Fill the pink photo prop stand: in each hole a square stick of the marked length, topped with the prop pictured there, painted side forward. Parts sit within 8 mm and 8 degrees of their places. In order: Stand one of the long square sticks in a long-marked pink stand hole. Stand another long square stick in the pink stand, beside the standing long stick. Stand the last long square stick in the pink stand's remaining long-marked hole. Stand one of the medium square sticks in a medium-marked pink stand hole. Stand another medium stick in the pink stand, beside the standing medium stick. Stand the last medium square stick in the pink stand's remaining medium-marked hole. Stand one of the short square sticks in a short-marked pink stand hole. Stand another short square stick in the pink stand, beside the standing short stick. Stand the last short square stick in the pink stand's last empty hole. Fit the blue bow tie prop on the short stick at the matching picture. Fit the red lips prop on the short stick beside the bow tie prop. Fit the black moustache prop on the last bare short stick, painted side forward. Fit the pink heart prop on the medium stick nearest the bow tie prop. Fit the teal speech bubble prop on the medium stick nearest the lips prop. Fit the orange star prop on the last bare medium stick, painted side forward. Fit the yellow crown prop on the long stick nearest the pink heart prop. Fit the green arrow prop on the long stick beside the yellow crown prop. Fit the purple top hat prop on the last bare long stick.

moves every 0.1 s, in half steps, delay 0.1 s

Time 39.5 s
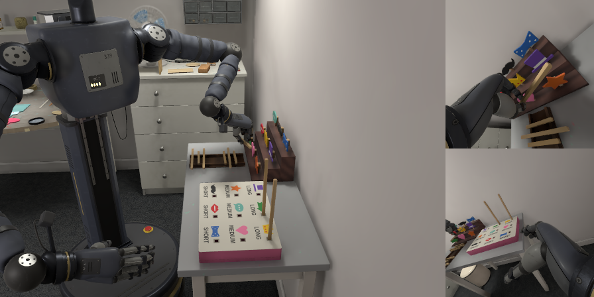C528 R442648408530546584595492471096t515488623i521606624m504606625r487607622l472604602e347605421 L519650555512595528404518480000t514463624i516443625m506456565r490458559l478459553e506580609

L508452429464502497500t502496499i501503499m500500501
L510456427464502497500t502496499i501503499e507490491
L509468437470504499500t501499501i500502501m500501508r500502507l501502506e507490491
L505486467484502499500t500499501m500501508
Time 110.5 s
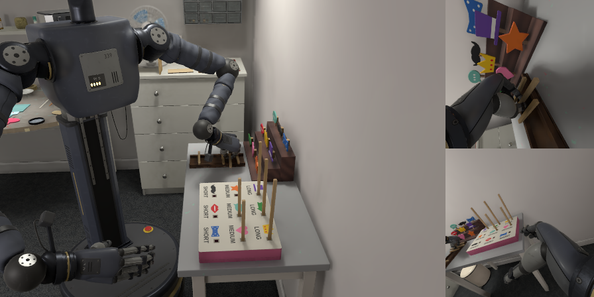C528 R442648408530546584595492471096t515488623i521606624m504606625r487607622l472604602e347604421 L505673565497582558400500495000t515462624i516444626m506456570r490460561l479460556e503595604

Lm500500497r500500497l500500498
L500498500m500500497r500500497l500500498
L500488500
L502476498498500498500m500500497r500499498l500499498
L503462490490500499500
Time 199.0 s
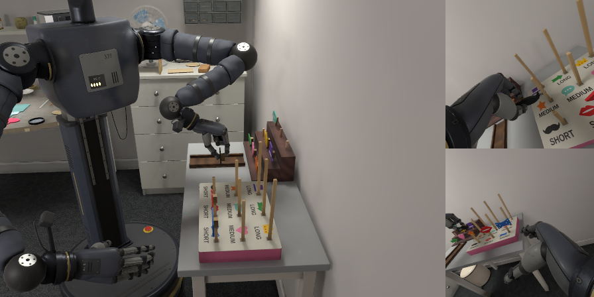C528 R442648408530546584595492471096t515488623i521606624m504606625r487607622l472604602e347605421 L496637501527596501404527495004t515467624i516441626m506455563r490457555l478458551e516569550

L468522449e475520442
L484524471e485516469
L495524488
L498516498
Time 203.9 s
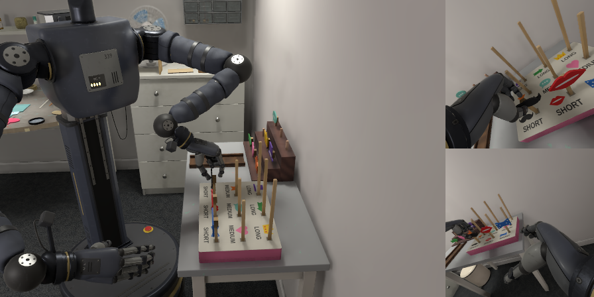C528 R442648408530546584595492471096t515488623i521606624m504606625r487607622l472604602e347605422 L491648491523597500403523495011t515472625i515434625m507458573r490459564l479461558e510575536

L500464502505500484500e489464465
L503462508503500486500t500496500i500503500r500501501e491446467
L514472527i500504500r500501501e506458501
L528484550i500504500e526472544
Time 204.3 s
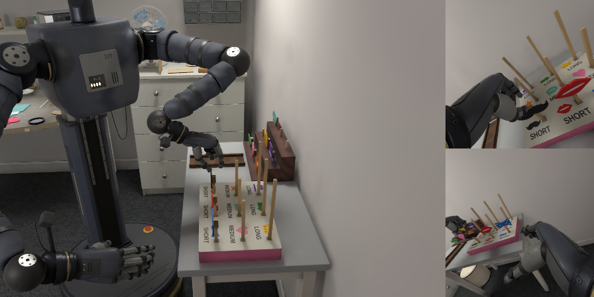C528 R442648408530546584595492471096t515488623i521606624m504606625r487607622l472604602e347605421 L492640493533594501406533495007t515469625i515436625m507457574r490460566l478461560e509567532

L544492573500500504500t500495499i500504499r500500499l500500499e532474574
L553496586501500506500t500499500i500501500r500499500l501500500e536472597
L552502594501500506500t501495499i501504499m500500499r500500499l500500499e533474610
L548508596500500504500t501491497i501509497m500500497r500500497l501499498e527490624
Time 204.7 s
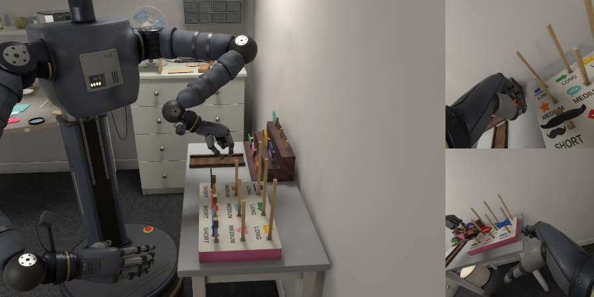C528 R442648409529546584595492471096t515488623i521606624m504606625r487607622l472604602e347605422 L503640512530595501405530495003t515466624i516439625m507457574r490460566l479461559e517561552

L544514597500500504500t500502500i500499500m499500500r500500501l500499500e514514647
L542522599499500506500i499496502l500500501e498530669
L541526601499500506500m500500502r500500502e478528670
L541526601500500504500e458526668
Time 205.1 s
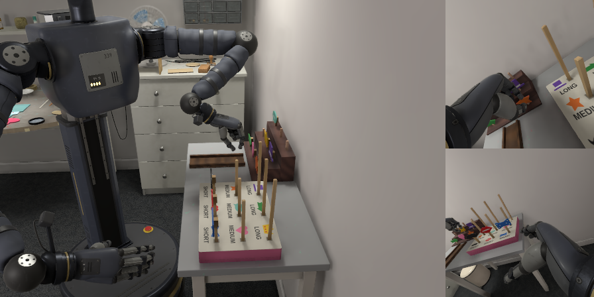C528 R442648408530546584595492471096t515488623i521606624m504606625r487607622l472604602e347604422 L511644530526596501404526495003t515466624i516440625m506457574r490460566l479461559e518564578

L540522599500500504500e438516666
L542520599500498504500e425502655
L547516600498498504500e417484631
L546514596498500504500e419476605
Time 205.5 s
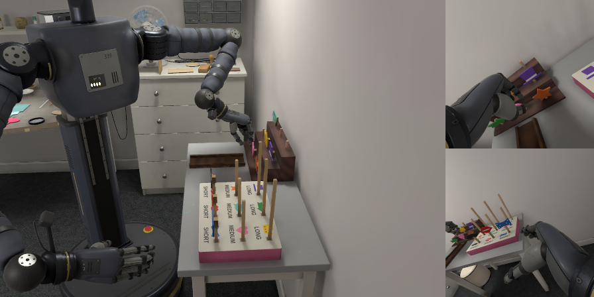C528 R442648408530546584595492471096t515488623i521606624m504606625r487607622l472604602e347605421 L520648552523597501403523495005t515468624i515439626m506457574r490460566l478461560e506567613

L539518577e440478571
L529524556500500502500e467486537
L517528531e491494509
L505526512
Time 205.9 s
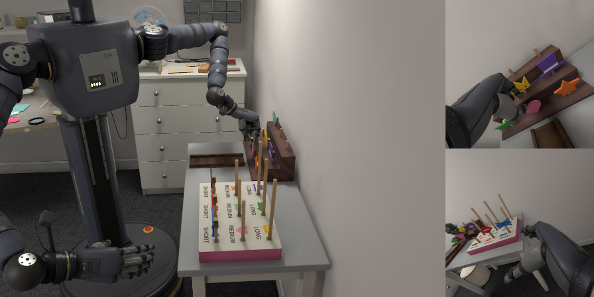C528 R442648408530546584595492471096t515488623i521606624m504606625r487607622l472604602e347605422 L528654568521598501402521496005t515468624i515439626m506457574r490460566l478461560e493562630

L500516502
hold
hold
hold
hold
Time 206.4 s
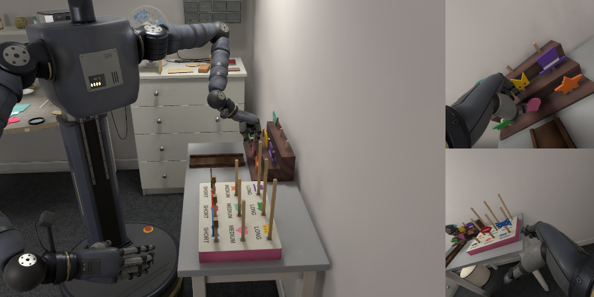C528 R442648408530546584595492471096t515488623i521606624m504606625r487607622l472604602e347605422 L528656568521598501402521495005t515468624i515439626m506457574r490460566l478461560e494563629

L500506500500504500500
L500512500500506500500
L500524502500508500500
L500532502500508500500
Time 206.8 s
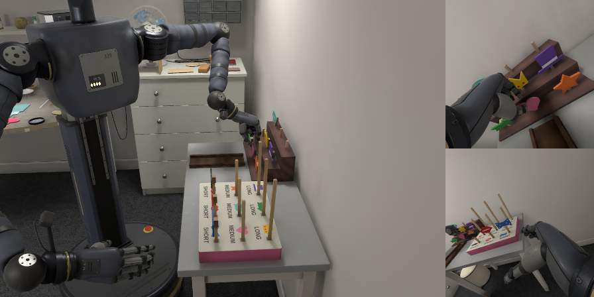C528 R442648408530546584595492471096t515488623i521606624m504606625r487607622l472604602e347605422 L528658568521598500402521498005t515468624i515439626m506457574r490460566l478461560e494563628

L500532500
L500524498
L500512500
hold
